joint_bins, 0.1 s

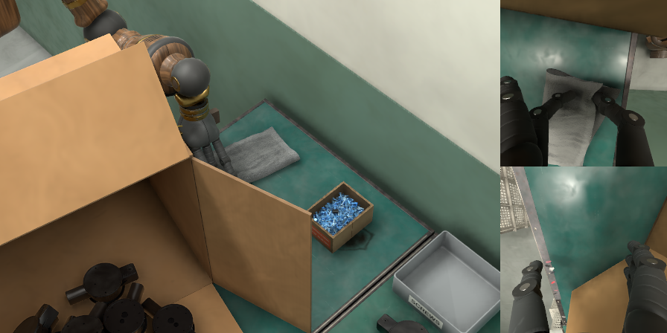R joints 45 21 53 15 -100 -103, 661 -452 820, 0 0 -100, 0 100 0, 126, tips 0 -75 145, 23 74 147, 0 74 147, -23 74 147. L joints 13 13 99 21 -103 -1, 538 283 774, 14 -13 -98, -98 8 -15, 25, tips 0 23 145, 23 -99 132, 0 -20 147, -23 -101 131. Torso joints 726. Camera 1477 -307 2166, -49 38 -79, 66 75 -6

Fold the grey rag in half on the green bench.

128 128 128 128 128 128 255 128 128 128 128 128 128 128 128 128 128 128 128 133 126 121 125 121 127 52 128 128 128 128 128 128 128 128 128 128 128 128 128
